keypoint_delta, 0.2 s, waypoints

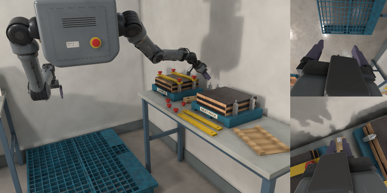R 447 476 1690, 62 76 18, 28 0 -96, 26. L -662 524 1524, 0 100 0, 95 0 30, 94. Base. Camera 1501, -2 34 94, 100 5 0

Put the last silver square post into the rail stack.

R506507501500499501500499501 L500500500 B500500500
